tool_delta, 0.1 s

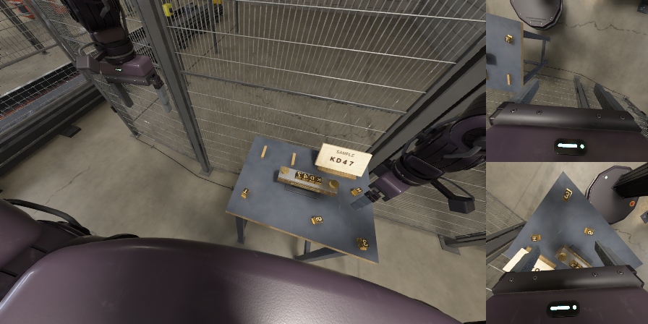R 361 429 182, 0 100 0, -88 0 -48, 110. L -270 284 395, 0 100 0, -98 0 19, 110. Base. Camera 621, 0 82 57, 100 0 0

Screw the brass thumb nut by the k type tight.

done
